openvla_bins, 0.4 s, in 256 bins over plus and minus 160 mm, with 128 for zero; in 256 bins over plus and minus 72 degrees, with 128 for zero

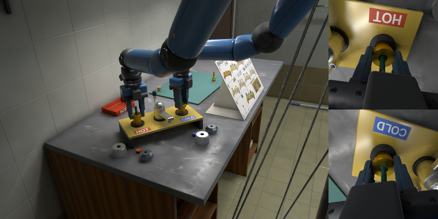R 73 -26 1147, 5 89 45, -64 38 -67, 38. L -110 18 1080, 5 89 45, -93 21 -31, 38. Base. Camera 601, -5 -89 -45

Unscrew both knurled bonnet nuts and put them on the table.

128 123 126 130 168 148 0 128 123 126 130 164 146 0 128 128 128
